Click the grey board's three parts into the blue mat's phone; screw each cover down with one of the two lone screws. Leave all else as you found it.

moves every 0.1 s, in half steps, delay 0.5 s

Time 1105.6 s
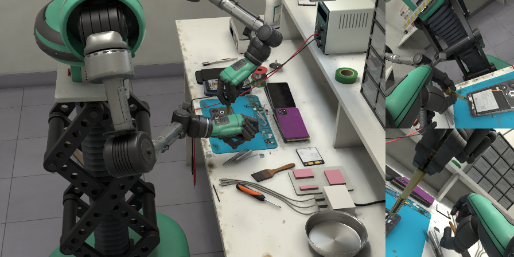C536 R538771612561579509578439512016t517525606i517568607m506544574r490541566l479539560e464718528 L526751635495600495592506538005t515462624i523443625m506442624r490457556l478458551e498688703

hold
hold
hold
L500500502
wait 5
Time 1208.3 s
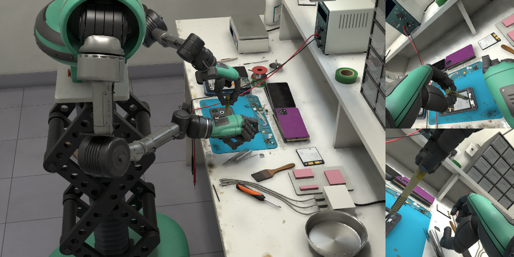C536 R538771612561579509578439511016t517525606i517568607m506544574r490541566l479539560e448723534 L524751634501600503408502461006t515463624i524442625m506442625r490457557l478459552e464723698

Lt501492497i499505498m500504498
hold
hold
hold
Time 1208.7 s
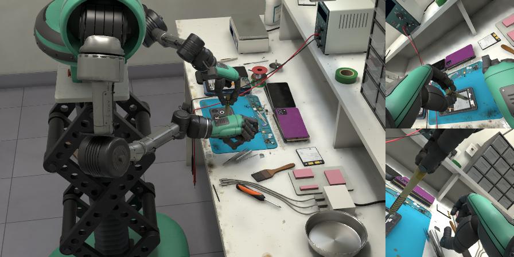C536 R538771612561579509578439511016t517525606i517568607m506544574r490541566l479539560e448723534 L524751634501600503408502461005t515462624i523442625m506442625r490457556l478458551e464723698

Lt501489497i499506498m500504498
hold
Lm500505498
hold
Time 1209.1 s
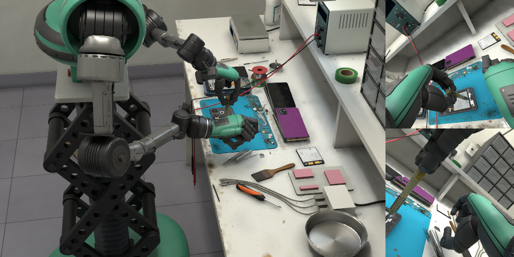C536 R538771612561579509578439511016t517525606i517568607m506544574r490541566l479539560e448723534 L524751634501600503408502461005t515463624i524443625m506442625r490457556l478458551e464723698

hold
Lt501491497i499505498m500505498
Lm500504498
Lt500492497
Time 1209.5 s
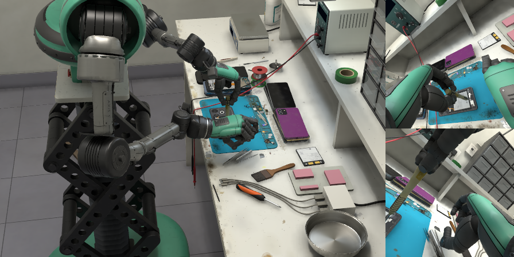C536 R538771612561579509578439511016t517525606i517568607m506544574r490541566l479539560e448723534 L524751634501600503408502461005t515462624i524443625m506442625r490457556l478458551e464723698

Li499505499
hold
Lt501490497m499505498
Li498505498
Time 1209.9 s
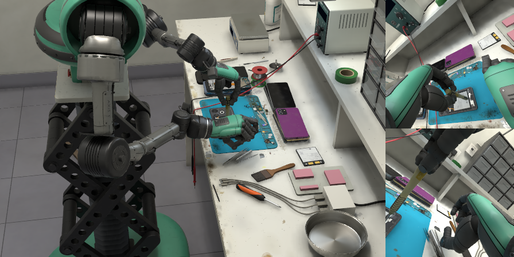C536 R538771612561579509578439511016t517525606i517568607m506544574r490541566l479539560e448723534 L524751634501600503408502461005t515462624i524443625m506442625r490457556l478458551e464723698

hold
L500498500t501491497m500504498
L500496502
hold
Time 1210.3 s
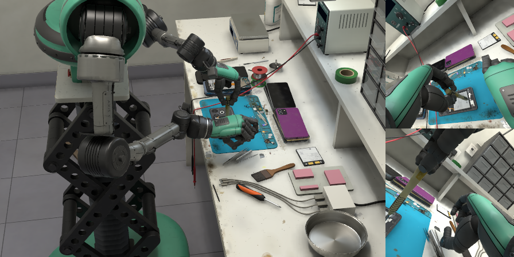C536 R538771612561579509578439511016t517525606i517568607m506544574r490541566l479539560e448723534 L524751634501600503408502461005t514462624i524443625m506442625r490457556l478458551e464723698

hold
L500500498
L502500494
L502498492
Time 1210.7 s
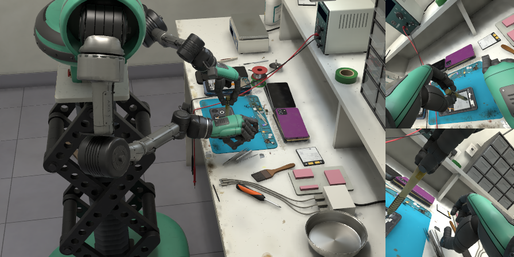C536 R538771612561579509578439511016t517525606i517568607m506544574r490541566l479539560e448723534 L524751634501600503408502461005t515462624i524443625m506442624r490457556l478458551e464723698

L502498494
hold
hold
hold
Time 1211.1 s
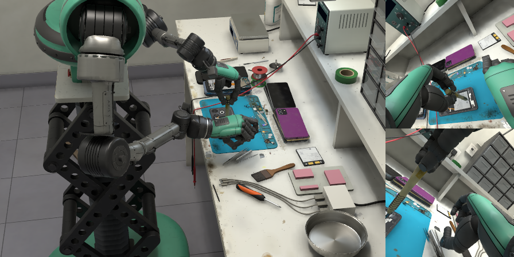C536 R538771612561579509578439511016t517525606i517568607m506544574r490541566l479539560e448723534 L524751634501600503408502461005t515462624i524443625m506442624r490457556l478458551e464723698

hold
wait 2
L500502502
L500504502
hold
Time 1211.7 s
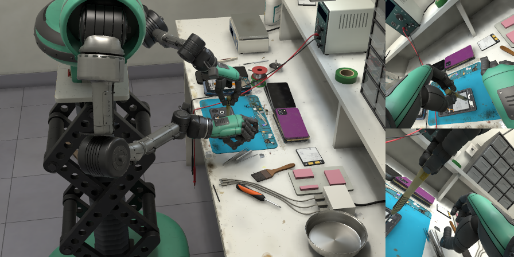C536 R538771612561579509578439511016t517525606i517568607m506544574r490541566l479539560e448723534 L524751633501600503408502461005t515462624i524443625m506442624r490457556l478458551e465723697

hold
L500498500t501489497i499506498
hold
L502496498
hold
Lt501491497i499505498
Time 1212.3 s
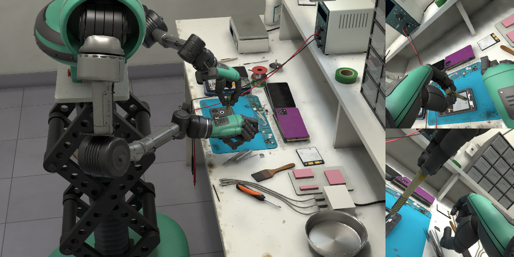C536 R538771612561579509578439511016t517525606i517568607m506544574r490541566l479539560e448723534 L524751633501600503408502461005t515462624i524443625m506442624r490457556l478458551e465723697

Lt500492497m500504499
Lt500493497
Lt500493498m500503499
Lt501492498
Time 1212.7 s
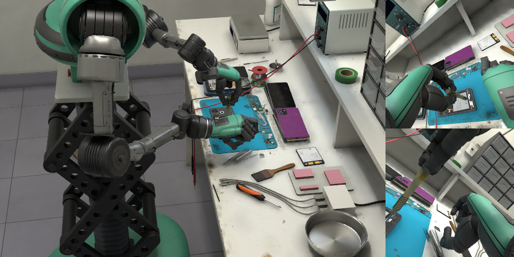C536 R538771612561579509578439511016t517525606i517568607m506544574r490541566l479539560e448723534 L525751633501600503408502461005t514462624i524443625m506442624r490457556l478458551e465723697

L496500502t501490497m500504498
L494500502
Lt501491497
Lt501492497
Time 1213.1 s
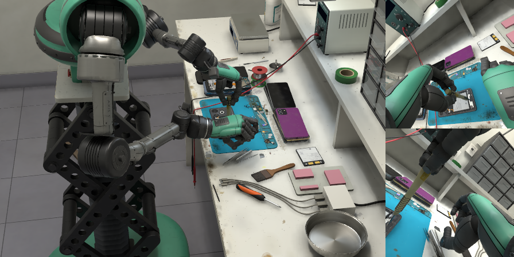C536 R538771612561579509578439511016t517525606i517568607m506544574r490541566l479539560e448723534 L525751633501600503408502461005t514462624i524443625m506442625r490457556l478458551e465723697

hold
hold
L500500502t502490497
L500500504t502489496i499506498m500505498
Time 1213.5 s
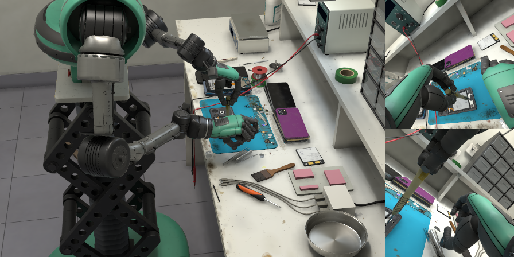C536 R538771612561579509578439511016t517525606i517568607m506544574r490541566l479539560e448723534 L524751633501600503408502461005t514462624i524443625m506442625r490457556l478458551e464723697

L500498504
L500498502
Li498506498
hold
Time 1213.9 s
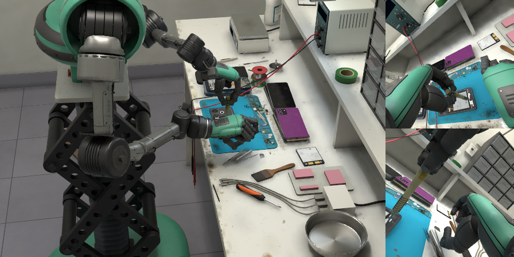C536 R538771612561579509578439511016t517525606i517568607m506544574r490541566l479539560e448723534 L524751633501600503408502461005t514462624i524443625m506442625r490457556l478458551e464723697

hold
L502500500
L506500502
hold
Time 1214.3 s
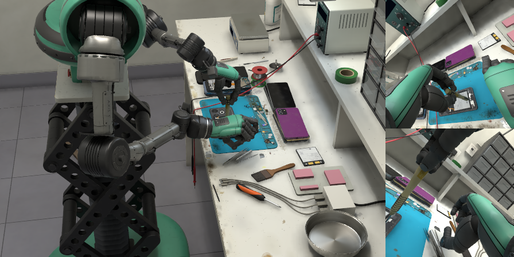C536 R538771612561579509578439511016t517525606i517568607m506544574r490541566l479539560e448723534 L524751634501600503408502461005t515462624i524443625m506442625r490457556l478458551e464723698

hold
hold
hold
L502500498
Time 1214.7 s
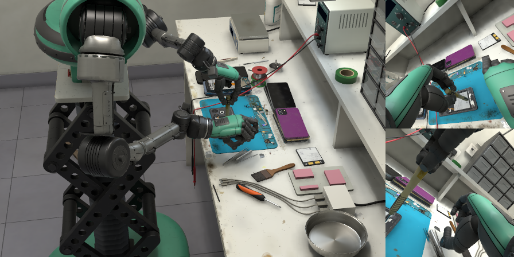C536 R538771612561579509578439511016t517525606i517568607m506544574r490541566l479539560e448723534 L524751634501600503408502461005t515462624i524443625m506442625r490457556l478458551e464723698

hold
hold
L500498500
hold
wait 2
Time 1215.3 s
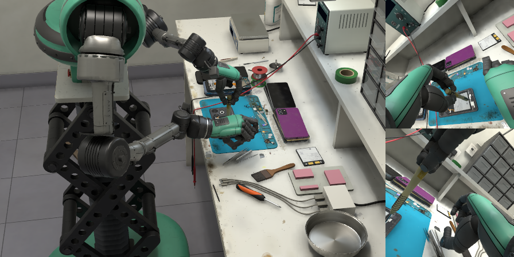C536 R538771612561579509578439511016t517525606i517568607m506544574r490541566l479539560e448723534 L525751634501600503408502461005t515462624i524443625m506442625r490457556l478458551e465723698

L500500500
L500502500
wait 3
L500502500
hold
hold
L498498500
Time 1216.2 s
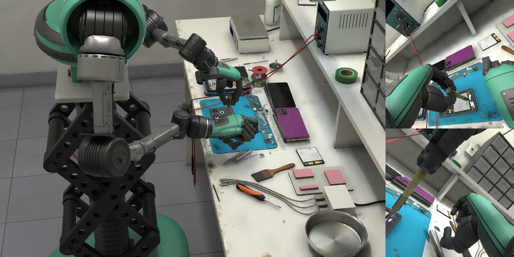C536 R538771612561579509578439511016t517525606i517568607m506544574r490541566l479539560e448723534 L525751634501600503408502461005t515462624i524443625m506442625r490457556l478458551e465723698

L498496500
L500496500
Le506496504
hold
hold
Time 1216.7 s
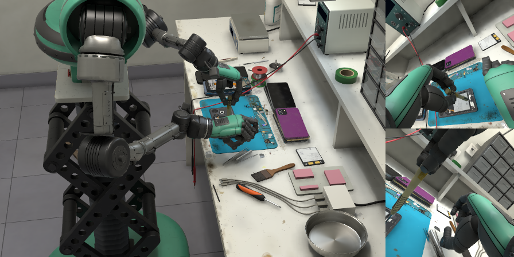C536 R538771612561579509578439511016t517525606i517568607m506544574r490541566l479539560e448723534 L525751634501600503408502461005t515462624i524443625m506442625r490457556l478458551e465723698

hold
L500500500
L500502500
hold
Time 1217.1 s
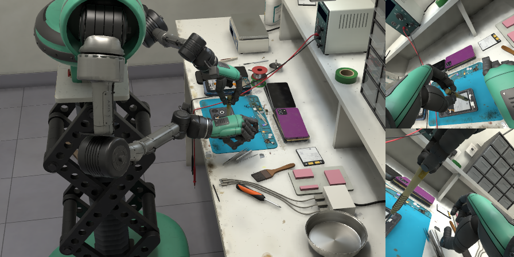C536 R538771612561579509578439511016t517525606i517568607m506544574r490541566l479539560e448723534 L525751634501600503408502461005t515462624i524443625m506442625r490457556l478458551e465723698

L500502500
hold
hold
hold
hold
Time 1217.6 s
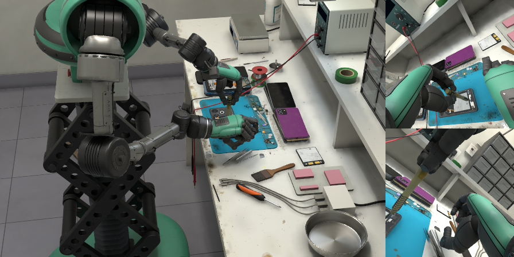C536 R538771612561579509578439511016t517525606i517568607m506544574r490541566l479539560e448723534 L525751634501600503408502461005t515462624i524443625m506442625r490457556l478458551e465723698

Lt501490497m500506497
hold
hold
hold
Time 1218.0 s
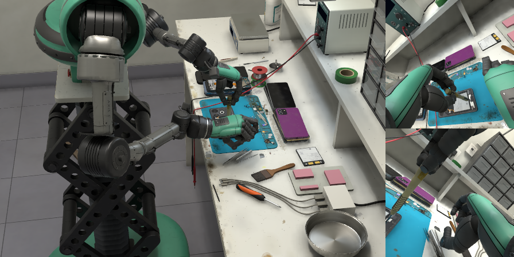C536 R538771612561579509578439511016t517525606i517568607m506544574r490541566l479539560e448723534 L525751634501600503408502461005t515462624i524443625m506442625r490457556l478458551e465723698

hold
hold
hold
hold
L500498500
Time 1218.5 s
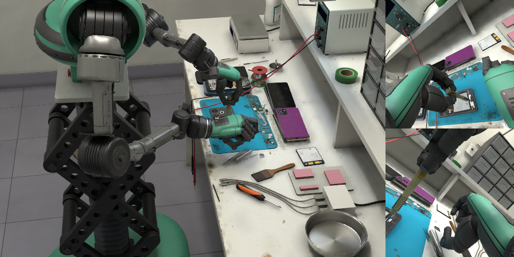C536 R538771612561579509578439511016t517525606i517568607m506544574r490541566l479539560e448723534 L525751634501600503408502461005t514462624i524443625m506442624r490457556l478458551e465723698

L500496500
hold
hold
hold
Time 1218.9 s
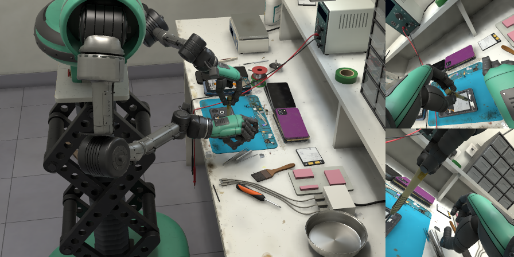C536 R538771612561579509578439511016t517525606i517568607m506544574r490541566l479539560e448723534 L525751634501600503408502461005t514462624i524443625m506442624r490457556l478458551e465723698

L498500498
L496500496
hold
hold
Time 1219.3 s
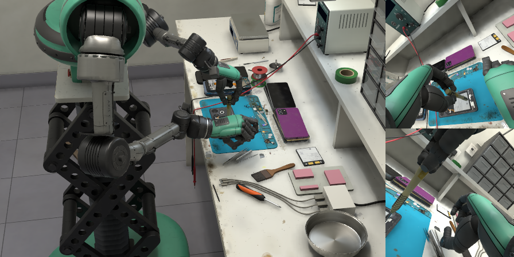C536 R538771612561579509578439511016t517525606i517568607m506544574r490541566l479539560e448723534 L525751634501600503408502461005t514462624i524443625m506442624r490457556l478458551e465723698

hold
hold
L500500500
L500502500
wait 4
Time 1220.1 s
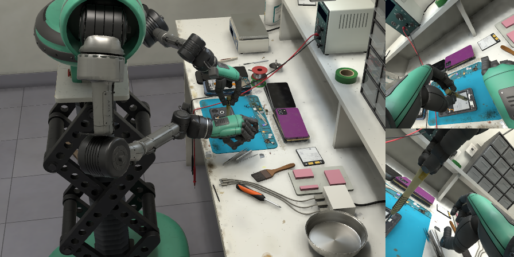C536 R538771612561579509578439511016t517525606i517568607m506544574r490541566l479539560e448723534 L524751633501600503408502461005t514462624i524443625m506442624r490457556l478458551e465723698

L500502500
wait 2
L500498500
L500496500
L500496500
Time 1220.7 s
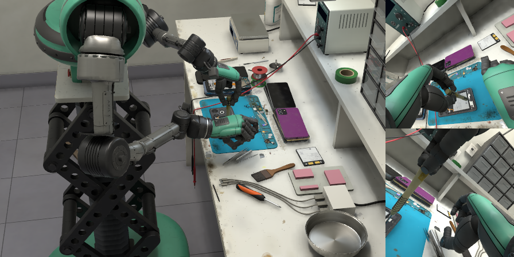C536 R538771612561579509578439511016t517525606i517568607m506544574r490541566l479539560e448723534 L525751633501600503408502461005t514462624i524443625m506442624r490457556l478458551e465723698

hold
hold
hold
hold
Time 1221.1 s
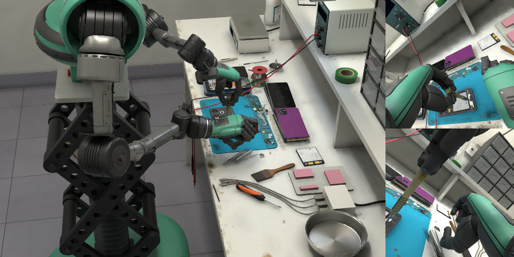C536 R538771612561579509578439511016t517525606i517568607m506544574r490541566l479539560e448723534 L524751633501600503408502461005t514462624i524443625m506442624r490457556l478458551e465723697

hold
L500500500
L500502500
hold
Lm500505499
L500500500
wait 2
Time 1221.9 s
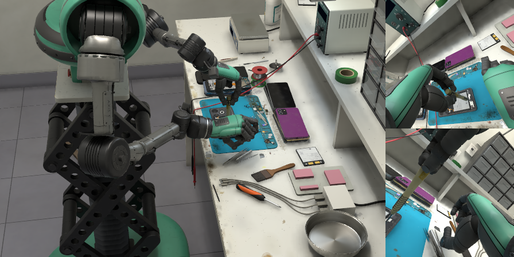C536 R538771612561579509578439511016t517525606i517568607m506544574r490541566l479539560e448723534 L525751633501600503408502461005t514462624i524443625m506442624r490457556l478458551e465723697

L500500500
Lt501491497
Li499505498m500504497
hold
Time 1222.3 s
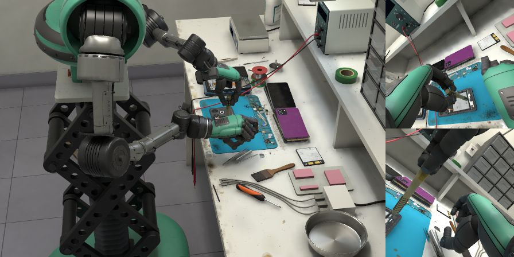C536 R538771612561579509578439511016t517525606i517568607m506544574r490541566l479539560e448723534 L525751633501600503408502461005t514462624i524443625m506442625r490457556l478458551e465723697

Lm500504498
Lt502490497
Lt502489497i499506498m500505498
L500500500
hold
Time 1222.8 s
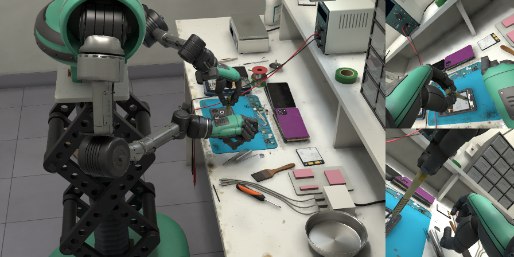C536 R538771612561579509578439511016t517525606i517568607m506544574r490541566l479539560e448723534 L525751633501600503408502461005t514463624i524443625m506442624r490457556l478458551e465723697

hold
Lt501491497
Lt501492497i498505498
Lm499504498
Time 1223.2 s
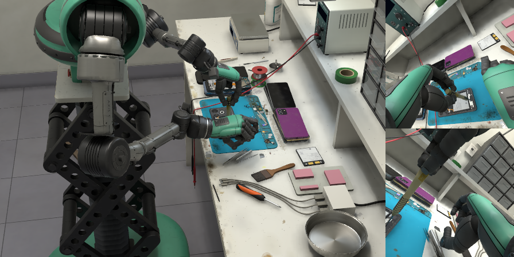C536 R538771612561579509578439511016t517525606i517568607m506544574r490541566l479539560e448723534 L525751633501600503408502461005t515462624i524443625m507442625r490457556l478458551e465723697

hold
Lt501490497m500505498
L500496500t501489497i499506498m500505498
L500494500
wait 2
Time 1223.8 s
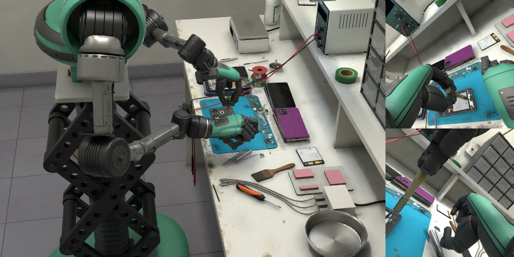C536 R538771612561579509578439511016t517525606i517568607m506544574r490541566l479539560e448723534 L525751633501600503408502461005t515463624i524443625m506442624r490457556l478458551e465723697

hold
L496500502t501491497
L494500502
L496500502t501492497i499505498m500504498
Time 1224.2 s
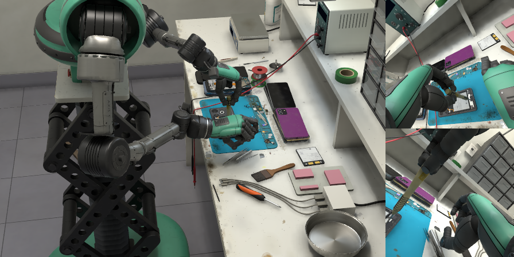C536 R538771612561579509578439511016t517525606i517568607m506544574r490541566l479539560e448723534 L525751633501600503408502461005t515462624i524443625m506442625r490457556l478458551e465723697

hold
hold
Lt501490497
Lt501489496i498506498m500505498
hold
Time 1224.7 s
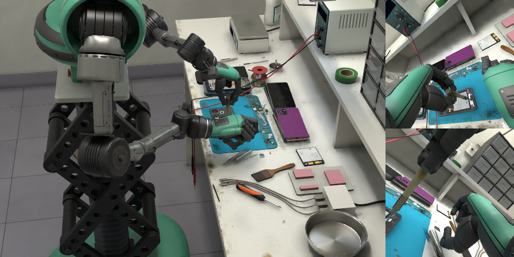C536 R538771612561579509578439511016t517525606i517568607m506544574r490541566l479539560e448723534 L524751633501600503408502461005t515462624i524443625m506442624r490457556l478458551e465723698

hold
L500500500
hold
L500502500
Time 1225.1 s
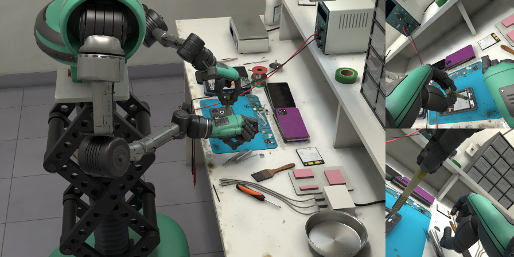C536 R538771612561579509578439511016t517525606i517568607m506544574r490541566l479539560e448723534 L524751633501600503408502461005t515462624i524443625m506442624r490457556l478458551e465723698

hold
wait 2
L500500500
hold
hold
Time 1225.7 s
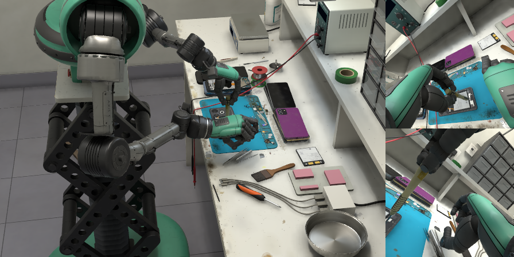C536 R538771612561579509578439511016t517525606i517568607m506544574r490541566l479539560e448723534 L524751633501600503408502461005t515462624i524443625m506442624r490457556l478458551e465723698

L500500500
L500502502
hold
L500500500
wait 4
